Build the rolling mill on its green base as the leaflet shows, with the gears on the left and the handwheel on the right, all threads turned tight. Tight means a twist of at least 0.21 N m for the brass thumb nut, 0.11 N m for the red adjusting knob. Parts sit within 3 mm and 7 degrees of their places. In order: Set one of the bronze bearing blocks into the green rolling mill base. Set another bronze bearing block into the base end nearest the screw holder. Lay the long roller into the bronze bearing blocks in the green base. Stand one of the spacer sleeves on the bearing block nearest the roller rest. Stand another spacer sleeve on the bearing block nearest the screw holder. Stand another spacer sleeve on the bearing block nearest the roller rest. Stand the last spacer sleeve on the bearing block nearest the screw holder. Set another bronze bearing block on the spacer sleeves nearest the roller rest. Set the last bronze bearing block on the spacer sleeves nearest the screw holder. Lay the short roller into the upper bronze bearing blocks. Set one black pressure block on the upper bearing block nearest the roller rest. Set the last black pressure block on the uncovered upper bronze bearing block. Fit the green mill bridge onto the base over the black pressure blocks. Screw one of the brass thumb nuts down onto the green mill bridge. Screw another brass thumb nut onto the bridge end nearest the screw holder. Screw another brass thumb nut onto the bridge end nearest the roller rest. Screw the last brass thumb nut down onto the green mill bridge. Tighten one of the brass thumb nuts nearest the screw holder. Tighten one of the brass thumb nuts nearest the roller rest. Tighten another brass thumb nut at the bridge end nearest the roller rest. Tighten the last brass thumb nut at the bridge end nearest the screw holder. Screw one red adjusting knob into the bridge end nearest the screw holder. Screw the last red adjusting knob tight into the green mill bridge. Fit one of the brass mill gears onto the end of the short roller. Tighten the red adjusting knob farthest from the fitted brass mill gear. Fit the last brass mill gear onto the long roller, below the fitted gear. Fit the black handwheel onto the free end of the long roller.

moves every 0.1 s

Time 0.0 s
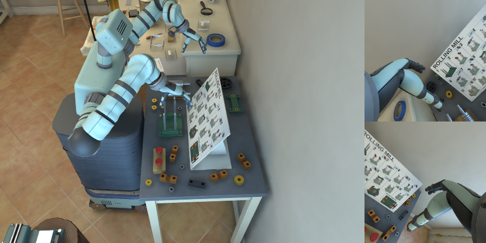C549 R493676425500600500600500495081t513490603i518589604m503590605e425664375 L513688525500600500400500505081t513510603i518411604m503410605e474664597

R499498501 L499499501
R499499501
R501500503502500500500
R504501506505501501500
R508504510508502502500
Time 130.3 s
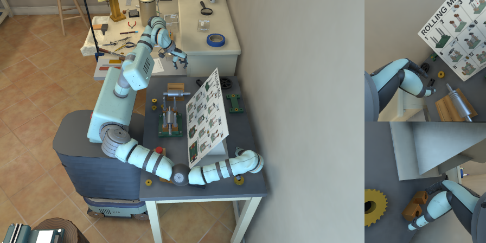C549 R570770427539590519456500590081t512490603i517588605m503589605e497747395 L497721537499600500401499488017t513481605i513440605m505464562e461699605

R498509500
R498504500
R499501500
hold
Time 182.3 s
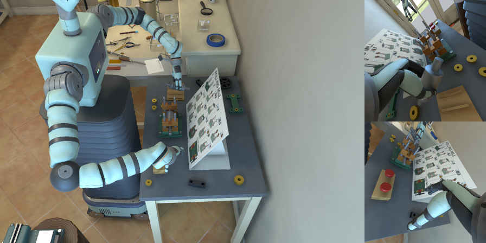C549 R490735402500600500554500584081t513490603i518588605m503589605e414679354 L491746531494600499464499593036t513485605i518437605m503437606e439686606

L496457469499472503500
L492460468499474502500
L490465466499474500500e515512485
L489471464500473499500e521520475
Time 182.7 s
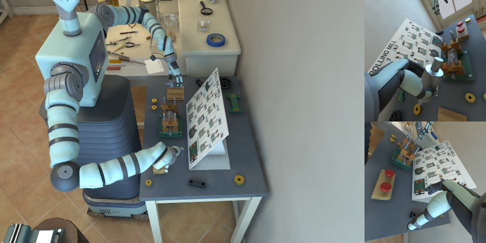C549 R491735402500600500554500584081t513490603i518588605m503589605e414679354 L489731516492600495430498571036t513485605i518437605m503437606e445686602

L489477461501472499500e530521464
L491483459502470499500e536522450
L492490458503468499500e536523438
L492499457503468499500e530523428
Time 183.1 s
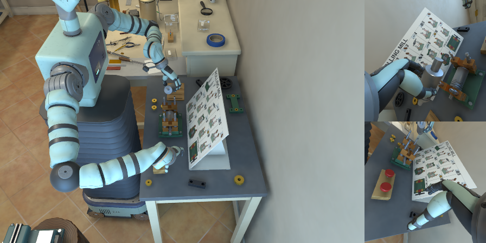C549 R491735402500600500554500584081t513490603i518588605m503589605e414679354 L485725499496600496405498532036t513485605i518437605m503437606e459697581

L493507456504468498500e520524423
L494515466503475498500e507521439
L495525483502487499500e497514473
L497528496
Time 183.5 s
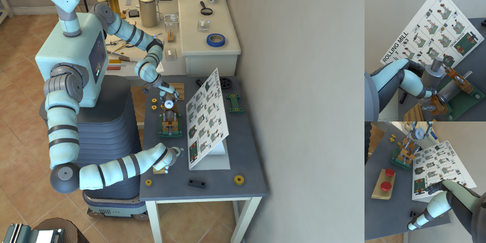C549 R491735401500600500554500584081t513490603i518588605m503589605e414679354 L484733484500600499400500497036t514485605i518437605m503437606e463705557

L498522502
L499514503
L499506502
L498501500
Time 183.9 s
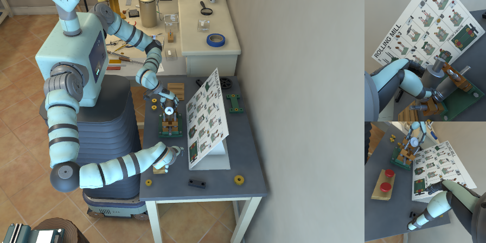C549 R491735402500600500554500584081t513490603i518588605m503589605e414679354 L484741484500600500400500497036t513485605i518437605m503437606e461707558

hold
L498497501
hold
hold
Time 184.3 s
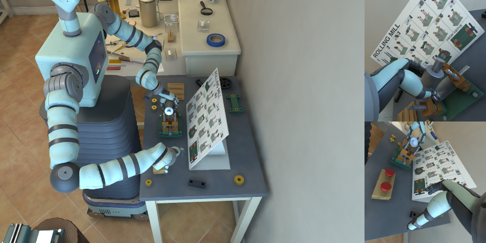C549 R491735402500600500554500584081t513490603i518588605m503589605e414679354 L484741484500600500400500497036t512485605i518437605m503437606e461707558

hold
hold
L499497500505499500500t503467489i499522494m501514495
L499497499510499500500t504465487i499523493
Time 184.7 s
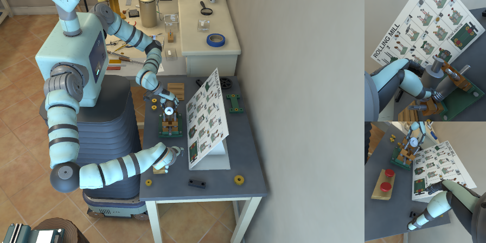C549 R491735402500600500554500584081t513490603i518588605m503589605e414679354 L484742484499600503400499497036t512485605i518437605m503437606e461707557

L499496498511499500500t504464487
L499496498512499500500i499523493
L500497499512499501500e497506479
L499497499512499501500m500515495e500502480
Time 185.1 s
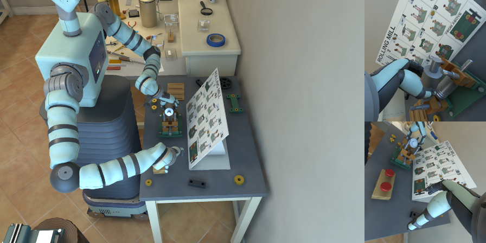C549 R491735402500600500554500584081t513490603i518588605m503589605e414679354 L484742484498598520400499495035t512485605i518438605m504437606e460710548

L499497498512499500500t504464486m500514495e520479482
L499497498511500500500e532461483
L501497499509499500500e526465484
L500496500507499500500
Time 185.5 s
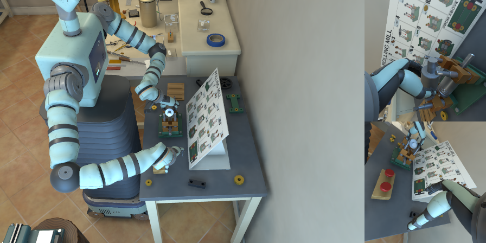C549 R491735402500600500554500584081t513490603i518588605m503589605e414679354 L484742483498593536400500494035t513485605i519437605m503437605e469699541

L499495500505499501500e513480489
L500495500504499501500e509484491
Le505490494
Li498525492
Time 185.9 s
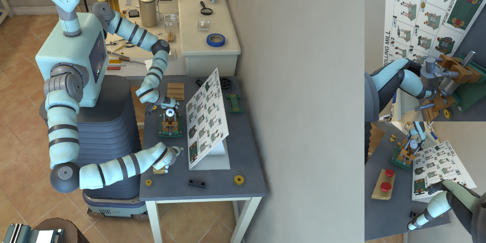C549 R491735402500600500554500584081t513490603i518588605m503589605e414679354 L484742483497591542400500494035t513485605i519437605m503438605e473693537

hold
hold
L498498501500501500500e499501501
L497500502499502499500e498504503
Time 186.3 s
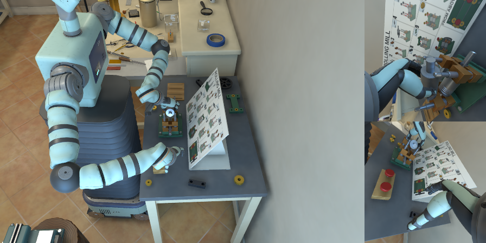C549 R491735402500600500554500584081t513490603i518588605m503589605e414679354 L484743483497591542400500495035t513485605i518437605m503438605e472693538

L497500502e499503503
L498500502499500500500e500500502
L499500501498500500500e501498501
L499500501e502497501
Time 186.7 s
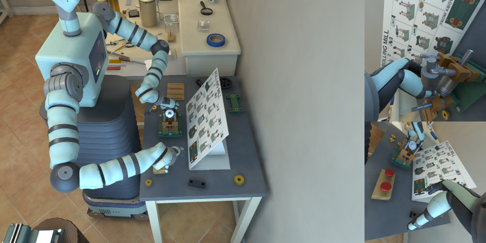C549 R491735402500600500554500584081t513490603i518588605m503589605e414678354 L484744484499592540400500496035t513485605i518437605m503438605e472695539

L498499501499500500500e503495500
Le503494499
hold
hold
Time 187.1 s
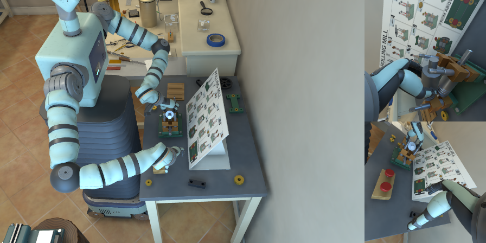C549 R491735402500600500554500584081t513490603i518588605m503589605e414679354 L484745484499592539400500496035t513485605i518437605m503438605e472693539

L499497502498499500500e503497501
L499497503e504494503
L499497503e504493501
L499498503499500500500e503494501
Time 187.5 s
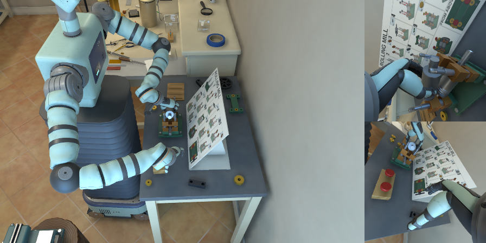C549 R491735402500600500554500584081t513490603i518588605m503589605e414679354 L484745484499593538400500496035t514485605i518437605m503438605e474691540

L499499503498500500500e501498502
L499500503498499500500e500501502
L499500503498499500500e499502502
L499501503e498503503
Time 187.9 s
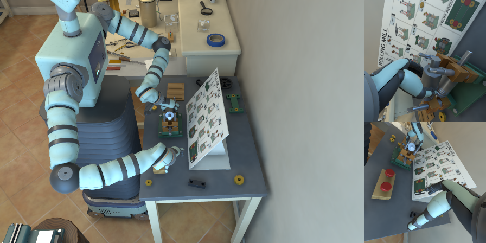C549 R490735402500600500554500584081t513490603i518588605m503589605e414679354 L484746484499593536400500496035t514485605i518437605m503438605e474691541

L499502503498499501500e498504503
L499502502497499500500e498504504
L499501503497500500500e498503504
L499500503498500500500e499502503
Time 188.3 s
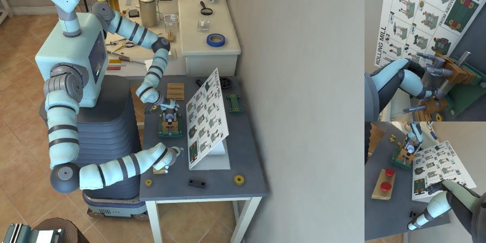C549 R491735402500600500554500584081t513490603i518588605m503589605e414679354 L484748484499595532400500496035t514485605i517437605m503438604e473693542

Le499502501
Lt500464486i499524492
L499497502
hold
hold
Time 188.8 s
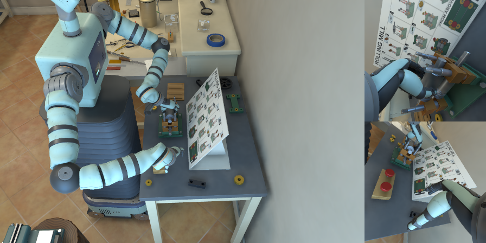C549 R491735402500600500554500584081t513490603i518588605m503589605e414679354 L484748484499595532400500496035t514485605i516437605m503438604e472694543

L499499502499499500500
L499500502498500500500
L499501502497500500500
L499501502
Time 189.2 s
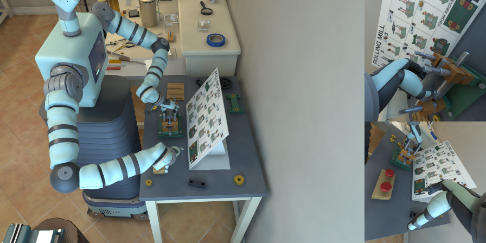C549 R490735402500600500554500584081t513490603i518588605m503589605e414679354 L484749484499596529400500496033t512484604i516438605m503439604e472694544

L498501502498499500500
hold
L499502502499500500500
hold
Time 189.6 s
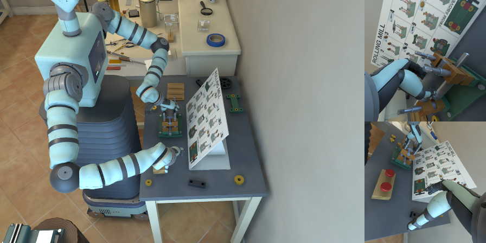C549 R490735402500600500554500584081t513490603i518588605m503589605e414679354 L484750484499596527400500496033t511484604i515438605m503439605e472695544

hold
L499496501
hold
hold
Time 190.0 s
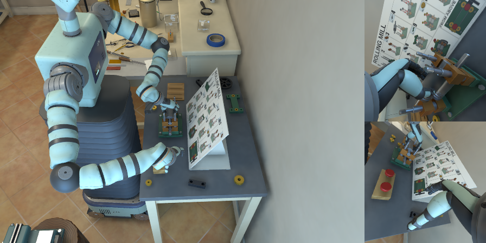C549 R491735402500600500554500584081t513490603i518588605m503589605e414679354 L484749484499596527400500496031t511483604i515439605m503439605e472694544

hold
L499496501
hold
Lt504470489i502519494m501510497
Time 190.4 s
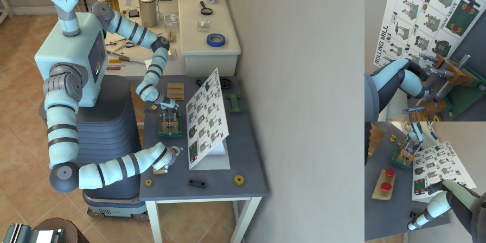C549 R490735402501600500554500584081t513490603i518588605m503589605e414679354 L484747483499596527400500496021t509476602i515443604m503443604e472694544

Lt505481494i502514496m501506498
Lt506487496i502510497m500503499
Lt505492498i501507498m500501500
L499507501t504496500i500504500m500499501
L499510502t504499500i500501500m500496501
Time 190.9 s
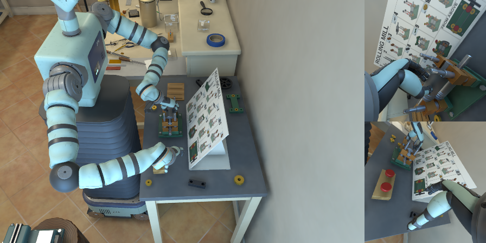C549 R490735402501600500554500584081t513490603i518588605m503589605e414679354 L484747483499596527400500496020t509476602i517443604m504444603e472694544

L498514503t504508502i501493501m500490502
L498513504t504515502i501487501m500486501
Lt505513502i501489501m500488501
Lt503511500i500492500m500492500
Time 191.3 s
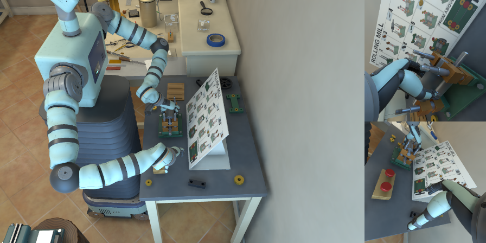C549 R491735402500600500554500584081t513490603i518588605m503589605e414679354 L484751484499596527400500496047t512490605i518430606m504430605e471696544

Lt501505500i500496500m500497500
Lt500501500i500499500
hold
hold
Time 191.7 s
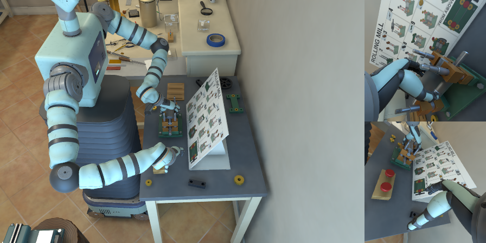C549 R490735402501600500554500584081t513490603i518588605m503589605e414679354 L484751484499596527400500496055t513495605i518427606m504427605e471696544

L499499501
hold
hold
hold
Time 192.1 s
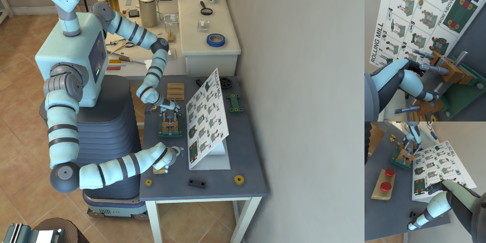C549 R491735402500600500554500584081t513490603i518588605m503589605e414679354 L484751484499596527400500496055t513494605i518427606m504427605e471696544

L499480501t500506500i500495500m500495500
L499462502t500511500i500489500m500489500e512478501
L502453508500501502500t500515499i500485499m500485500e522456504
L505452516500503505500e523444514
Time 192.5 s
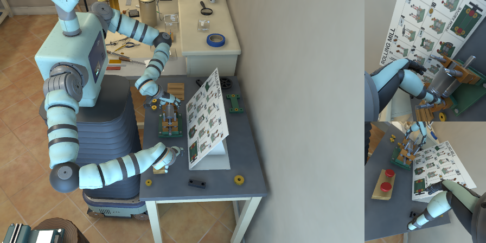C549 R490735402500600500554500584081t513490603i518588605m503589605e414679354 L484737485498596527400499497077t513505605i518415606m504417606e477685546

L512467534501508511500e507469542
L519485552501512516500
L522497560501515517500m500499500
L522501560501517515500e472508562
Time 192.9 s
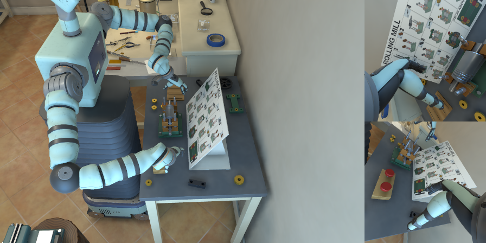C549 R490735402500600500554500584081t513490603i518588605m503589605e414679354 L491729505483594529403478513081t513510603i518413605m504411605e474679571

L523504558502518513500e469509552
L524507556502520511500e470506543
L524511554500523507500
L525515552498526502500
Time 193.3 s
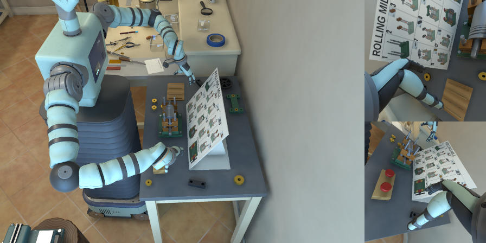C549 R490735402500600500554500584081t513490603i518588605m503589605e414679354 L502733530477591536417463541081t513510603i518413605m504411605e460681591

L525521550496526497500
L525527546495525492500
L525533543495523486500
L524537539495520482500
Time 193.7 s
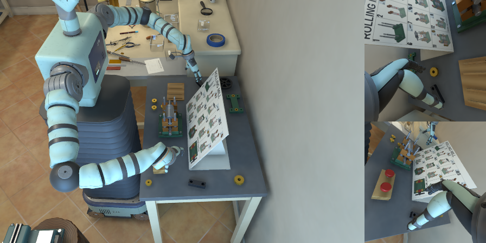C549 R490735402500600500554500584081t513490603i518588605m503589605e414679354 L513743549496594535433472569081t513510603i518413605m504411605e446685602

L520537533495517482500
L517535527495514483500
L513530520496510485500
L509524513497506489500
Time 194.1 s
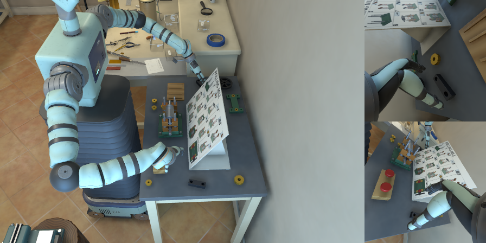C549 R490735402500600500554500584081t513490603i518588605m503589605e414679354 L523759563528593525446494584081t513510603i518412605m504411605e438692603

L504516506498503494500
L501509502499501497500
L500503500
hold
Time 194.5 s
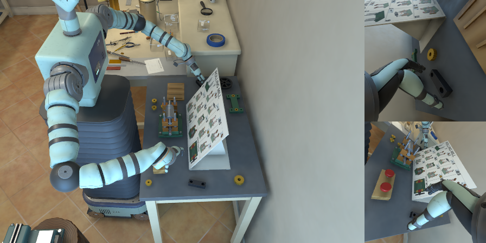C549 R490735402500600500554500584081t513490603i518588605m503589605e414679354 L526765566536591521449500586081t513510603i518412605m504411605e438695602

hold
hold
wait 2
L500499499
hold
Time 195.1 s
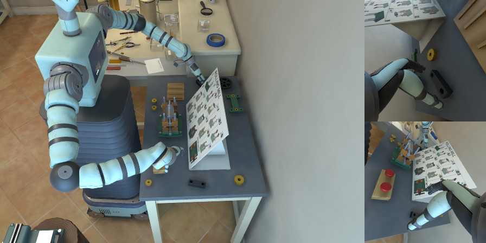C549 R490735402500600500554500584081t513490603i518588605m503589605e414679354 L526765566536591521449500586081t513510603i518412605m504411605e438695601

hold
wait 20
L499500500
L500510500500501500500
L500520500501501499500
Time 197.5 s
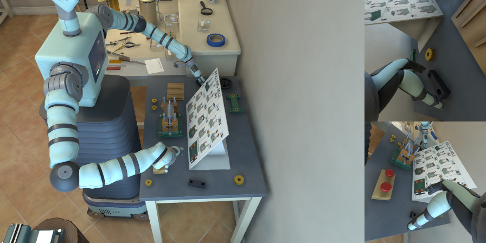C549 R490735402500600500554500584081t513490603i518588605m503589605e414679354 L526769565537591521450500587081t513510603i518412605m504411605e439696600

L500518500
L499512500
hold
hold
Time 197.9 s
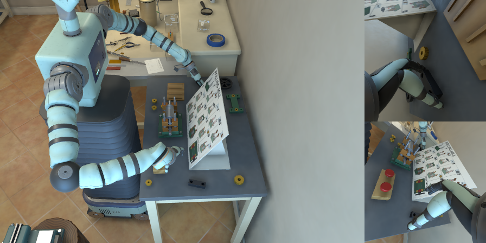C549 R491735402500600500554500584081t513490603i518588605m503589605e414679354 L526774565537590521450500587081t513510603i518412605m504411605e439699598

hold
L499499500
Li500499500
Li500498499
Li500499500
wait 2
Lt500491501i500508501m500505500
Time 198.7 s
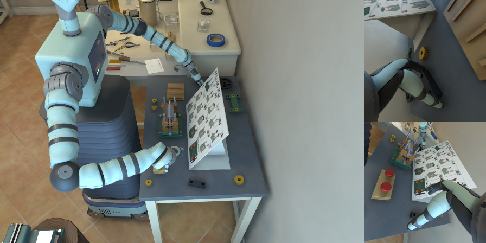C549 R490735402500600500554500584081t513490603i518588605m503589605e414679354 L526774565537590522450500587081t513510603i518411604m504411605e439699598

hold
Lt500492501i500507501
Lt499499500i500501500m500504500
Lm500505500
hold
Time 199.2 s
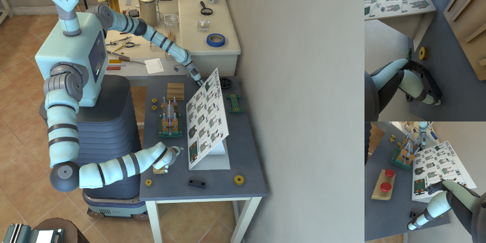C549 R490735402500600500554500584081t513490603i518588605m503589605e414679354 L526774565537590522450500587074t513505604i518417605m504418605e439699598

Lt500493501i500504501m500501500
Lt501481501i500511501m500503500
Lt501471500i499517501m500507500
Lt501469499i499520501m500510500
Lt501469498i499521501m500511500
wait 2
L497487497500503501500
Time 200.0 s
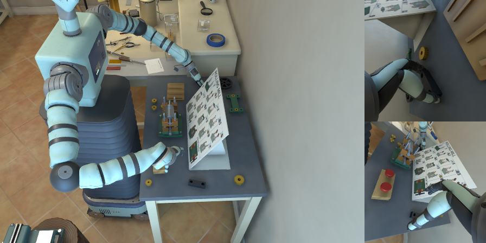C549 R490735402500600500554500584081t513490603i518588605m503589605e414679354 L526773565537590521451500587070t513501604i518418605m504418605e439699598

L493476492500508503500
L485471480501519506500
L476468468502529509500
L472467462502535509500
